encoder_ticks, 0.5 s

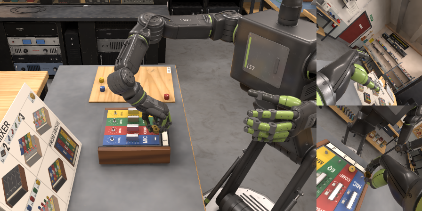R joints 95 22 -107 68 136 -91 -112, 463 -100 123, -1 0 -100, -88 47 1, 17, tips 14 30 124, 24 62 125, 6 62 125, -10 43 56, -22 42 51. L joints 22 28 19 138 43 -62 92, 469 256 419, 63 -77 9, -76 -64 -13, 96, tips 15 12 123, 21 -106 124, 4 -106 125, -13 -107 122, -28 -104 102. Torso joints 456. Base. Camera 951 600 782, -48 -68 -55, -82 57 2
3134,2300,825,2819,3594,1010,778,17,14,30,124,24,62,125,6,62,125,-10,43,56,-22,42,51,2293,2362,2268,3617,2538,1348,3090,96,15,12,123,21,-106,124,4,-106,125,-13,-107,122,-28,-104,102,456,0,0,2048

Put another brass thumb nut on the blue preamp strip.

3108,2300,825,2811,3576,1021,764,2,17,43,120,23,55,123,6,55,122,-11,43,56,-22,42,51,2293,2362,2268,3617,2538,1348,3090,96,15,12,123,21,-106,124,4,-106,125,-13,-107,122,-28,-104,102,456,0,0,2048
